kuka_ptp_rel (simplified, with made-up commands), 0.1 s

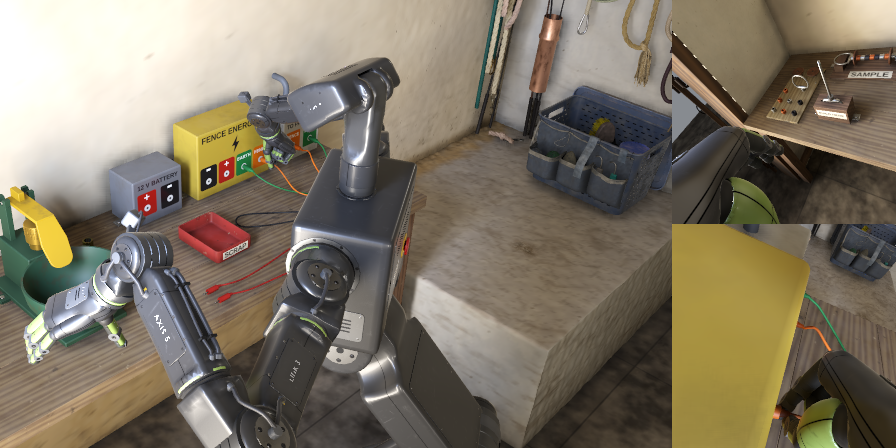R joints 81 80 -104 66 66 -71 129, 372 -712 50, 28 -2 -96, -59 -79 -16, 0, tips 5 51 119, 16 56 126, 7 45 62, -10 43 56, -22 42 51. L joints 111 94 -77 130 86 -90 58, 348 371 324, 5 -17 -98, -94 -35 1, 96, tips 15 12 123, 21 -106 124, 4 -106 125, -13 -107 122, -28 -104 102. Torso joints 393. Base. Camera -172 1224 1181, 15 -82 -55, -97 -22 8

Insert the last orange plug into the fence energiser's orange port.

R: PTP_REL {A1 -0.07, A2 -0.40, A3 0.06, A4 -0.54, A5 0.13, A6 0.02, A7 -0.16}
L: PTP_REL {A1 -0.02, A2 -0.05, A3 -0.02, A4 -0.04, A5 -0.03, A6 0.01, A7 0.01}
